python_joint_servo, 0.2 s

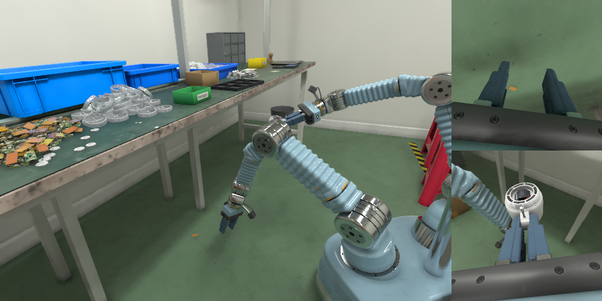R joints -54 32 -27 91 78 48 67, 488 225 617, 11 94 -32, 98 -4 21, 11. L joints 23 39 -12 105 -64 26 54, 463 508 167, 6 32 -95, -50 83 25, 48. Torso joints 9. Camera -392 696 931, 89 -21 -40, -25 -97 -5
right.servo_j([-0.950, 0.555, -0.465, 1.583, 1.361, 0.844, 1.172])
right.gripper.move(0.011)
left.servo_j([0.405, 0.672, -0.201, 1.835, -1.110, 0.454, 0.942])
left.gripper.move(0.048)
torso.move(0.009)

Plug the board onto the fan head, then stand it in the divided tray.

right.servo_j([-0.949, 0.555, -0.464, 1.583, 1.363, 0.846, 1.170])
right.gripper.move(0.000)
left.servo_j([0.473, 0.796, -0.159, 1.637, -1.012, 0.440, 0.949])
